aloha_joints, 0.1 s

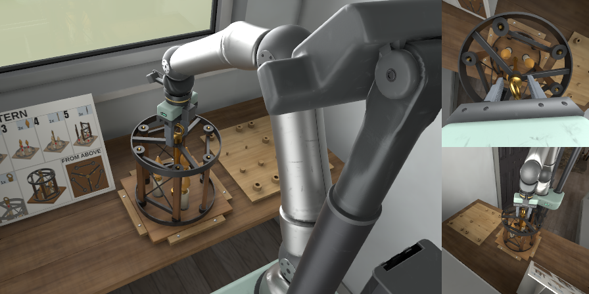R joints -3 20 2 105 -1 55 -21, 522 41 1013, 0 0 -100, 44 -90 0, 52. Torso joints 519. Camera -203 416 1719, 60 -44 -67, -51 -85 10
[-0.058, 0.356, 0.033, 1.829, -0.014, 0.956, -0.358, 0.47, 0.519]

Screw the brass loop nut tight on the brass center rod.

[-0.058, 0.356, 0.032, 1.829, -0.013, 0.956, -0.354, 0.11, 0.519]
